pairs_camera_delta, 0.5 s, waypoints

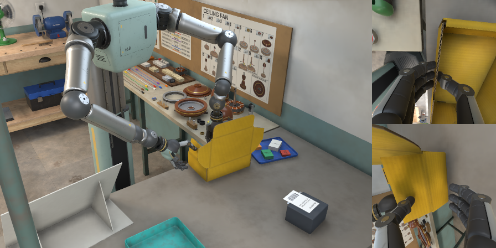R 7 150 1669, 70 39 60, -57 81 13, 71, tips 0 -50 145, 23 39 147, 0 39 147, -23 39 147. L 144 107 1822, 0 88 47, 51 41 -76, 0, tips 0 11 144, 23 -4 146, 0 -4 146, -23 -4 145. Base. Camera 1834, 0 -87 -48

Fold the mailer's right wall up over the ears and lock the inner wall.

R: position x=+29 y=-3 z=+11 rotation rx=+1.1 ry=-2.5 rz=-3.5 grip=-19 thumb thumb_x=+0 thumb_y=+15 thumb_z=-2 index index_x=+0 index_y=-9 index_z=-1 middle middle_x=+0 middle_y=-8 middle_z=-1 ring ring_x=+0 ring_y=-9 ring_z=-1 | L: position x=+1 y=+3 z=+3 rotation rx=+0.0 ry=+0.0 rz=+0.0 thumb thumb_x=+0 thumb_y=-18 thumb_z=-9 index index_x=+0 index_y=+13 index_z=-7 middle middle_x=+0 middle_y=+7 middle_z=-3 ring ring_x=+0 ring_y=+11 ring_z=-5 | base forward=+0 left=+0 turn_left=+0.0
